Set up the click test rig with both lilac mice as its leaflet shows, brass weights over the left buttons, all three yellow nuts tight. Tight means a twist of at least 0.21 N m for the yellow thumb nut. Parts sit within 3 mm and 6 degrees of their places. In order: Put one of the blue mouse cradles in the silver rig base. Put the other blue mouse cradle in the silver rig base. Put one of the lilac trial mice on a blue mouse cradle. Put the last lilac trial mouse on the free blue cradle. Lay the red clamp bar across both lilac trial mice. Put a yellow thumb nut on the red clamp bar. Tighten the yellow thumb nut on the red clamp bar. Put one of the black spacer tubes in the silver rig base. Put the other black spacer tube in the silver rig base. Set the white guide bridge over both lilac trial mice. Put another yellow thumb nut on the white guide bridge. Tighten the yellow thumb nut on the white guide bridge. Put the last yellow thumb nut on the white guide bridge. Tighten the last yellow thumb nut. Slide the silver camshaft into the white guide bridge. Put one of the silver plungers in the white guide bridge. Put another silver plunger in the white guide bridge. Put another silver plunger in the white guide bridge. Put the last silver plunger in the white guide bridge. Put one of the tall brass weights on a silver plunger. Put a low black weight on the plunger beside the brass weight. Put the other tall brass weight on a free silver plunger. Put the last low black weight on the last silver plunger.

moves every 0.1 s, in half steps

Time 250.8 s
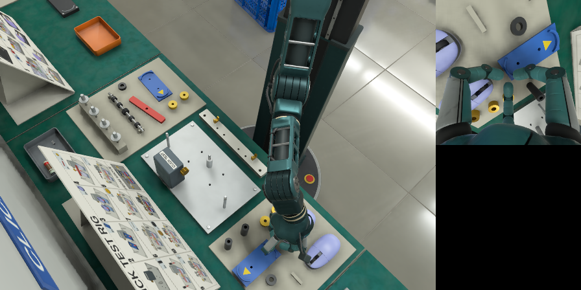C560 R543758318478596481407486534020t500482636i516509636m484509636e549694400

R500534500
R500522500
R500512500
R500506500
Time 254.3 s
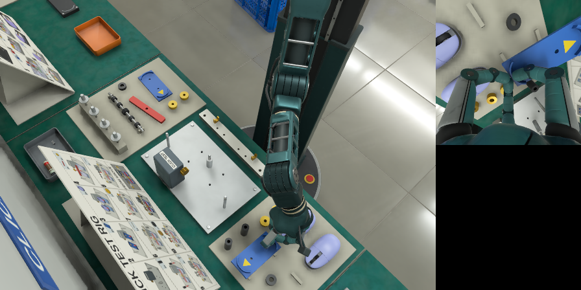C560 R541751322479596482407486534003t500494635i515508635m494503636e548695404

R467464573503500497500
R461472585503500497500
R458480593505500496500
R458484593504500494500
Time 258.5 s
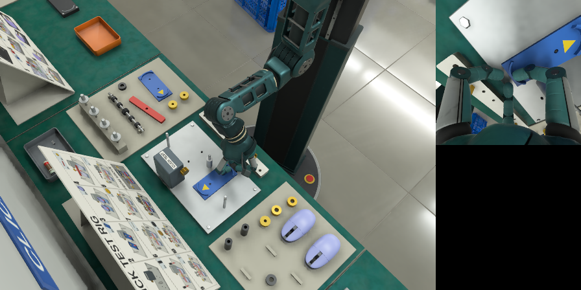C560 R516764379491599492406494534020t500482637i515509635m483510636e555699432

hold
Ri502501502
R500498500
R500484500i502501503
R498466501498502501500
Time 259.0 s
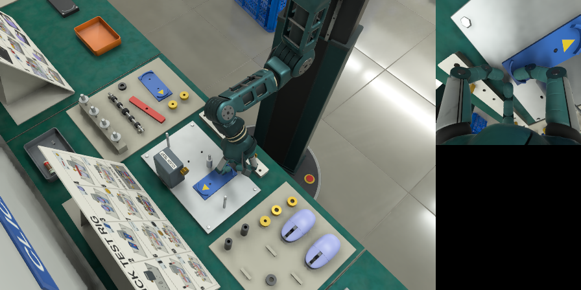C560 R516762379491599492406494534021t500482637i517510637m484509636e555699432

R490448511492506506500i499500500
R480440524489510509500i499499499
R461452545488522512500
R444470566490534513500
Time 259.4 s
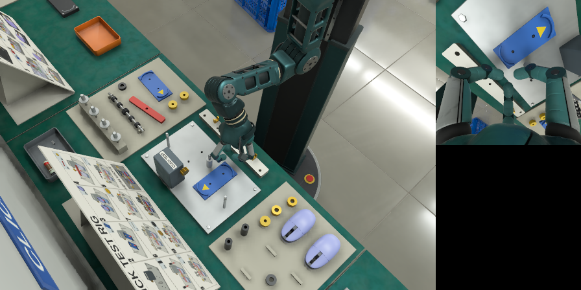C560 R511751384484598486410491543021t500482637i517510637m484509636e561699434

R434482574498542510500i499500499
R431488576503548503500
R428490575506550499500
R428490575507554497500
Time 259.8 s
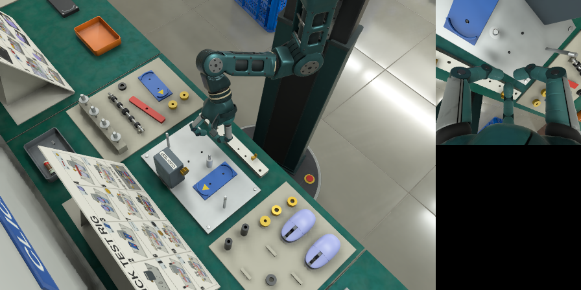C560 R497748401477597492430489570020t500482637i516509637m484509636e561699432

R427490578505556496500
R427490578503558492500
R430490574503560488500
R431490572504558483500
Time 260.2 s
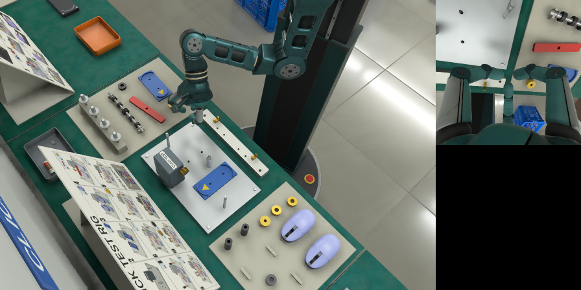C560 R481745418483598504465491593020t500482637i516509636m484509636e550699430

R431490572503556481500
R432490573502556480500
R432490573500556480500
R429488577498556481500
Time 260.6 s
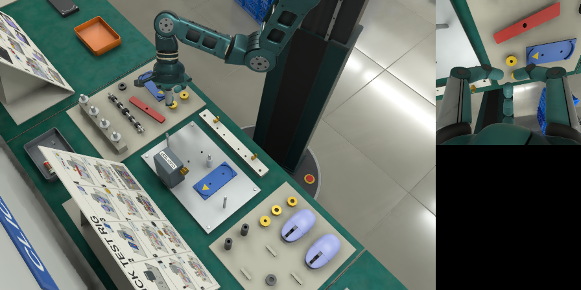C560 R467743434501600508506492600020t500482637i516509636m484509636e531696434

R429488577497554484500
R429488577499552487500
R431488576500548489500
R431488576499546492500
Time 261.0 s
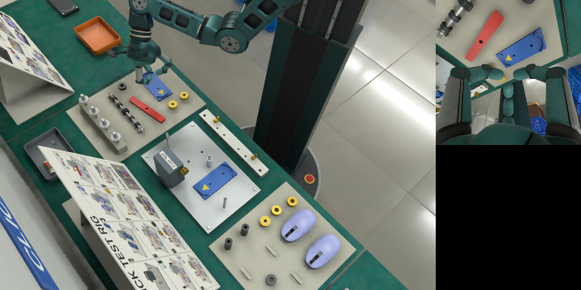C560 R452741451515599502543491590020t500482637i516509636m484509636e513688444

R438490568498538496500
R450492557499528498500
R464494542500518500500
R476496526500510500500
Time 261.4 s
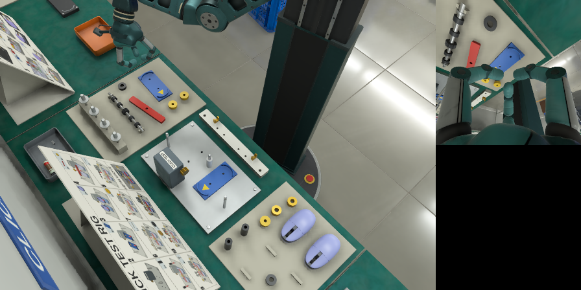C560 R440739463519598497562491578020t500482637i516509636m484509636e501678452

R488498512
R497500503501502502500
hold
hold
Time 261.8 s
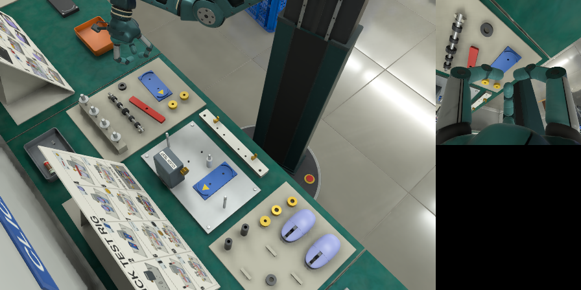C560 R439739465518598496564491576020t500482637i516509636m484509636e500677454

hold
R500510500e498508501
R500526500e498524501
R499540498e498536501
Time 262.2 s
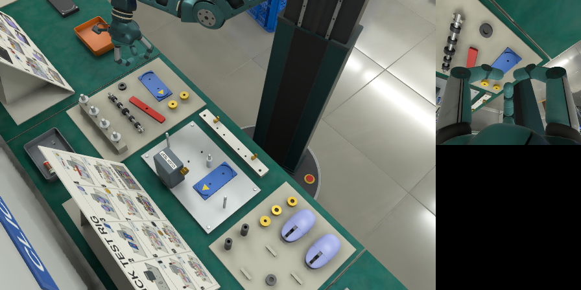C560 R439742465518598496564491576020t500482637i516509636m484509636e500679454

R499548498e498540501
R500546500e498538501
R500538500e498538501
R500532500e500538500
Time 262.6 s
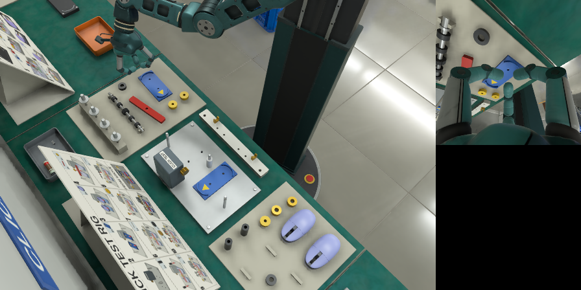C560 R439752465518598496564491576020t500482637i516509636m484509636e500687454

R500522500e500538500
hold
hold
hold
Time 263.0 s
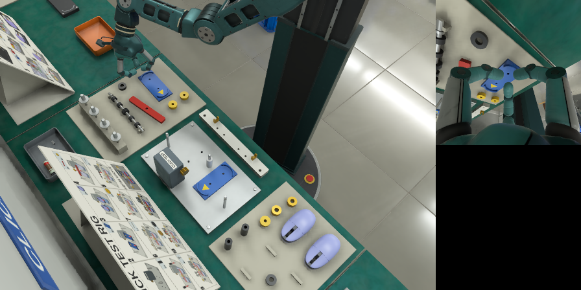C560 R439754465518598496564491576020t500482637i516509636m484509636e500692454

hold
hold
R500514500
R502528499501498497500
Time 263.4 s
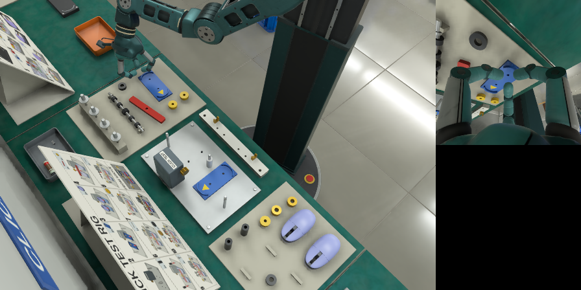C560 R439757465518598496564491576020t500482637i516509636m484509636e500692454

R502538499
R500540500500500500500
R500534500
R500522500
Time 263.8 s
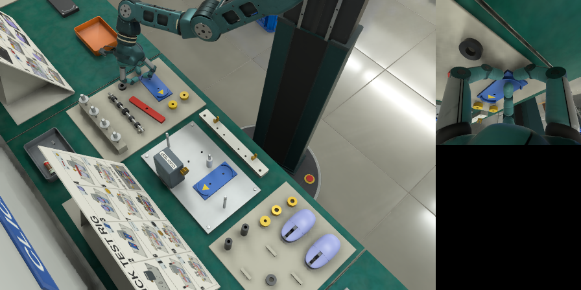C560 R439764465519598497564490576020t500482637i516509636m484509636e498690454

R500512500
R500508500
hold
hold
Rm500500501
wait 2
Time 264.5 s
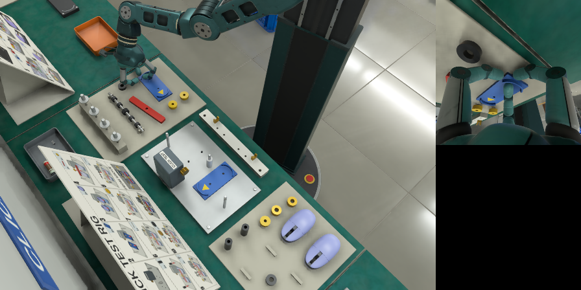C560 R439765465519598497564490576020t500482637i516509636m484509636e497689455

Rt500505500i496498500m504498501
hold
Rt500505500i496498500
Rt500499500i499500500m504498501
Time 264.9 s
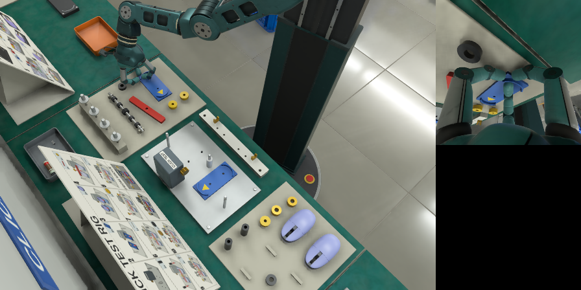C560 R439765465519598497564490576013t500485637i513508637m488507636e497689455

Rt500499499
Rm504498500
Rt500503498i496498497m501499499
Rt500506496i492495494m505497496
Rt500509495i488493491m509495493
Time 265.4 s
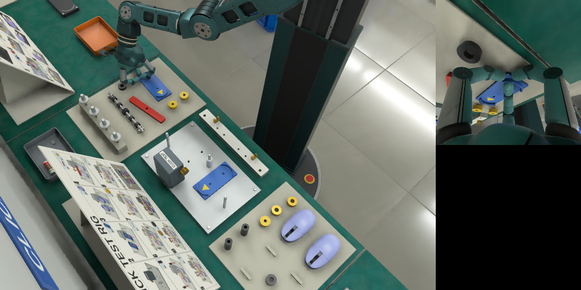C560 R439765465519598497564490576012t500485636i513508637m489506635e497689455

Rt500509495i488493491
R502502499
R502498499
R502494499
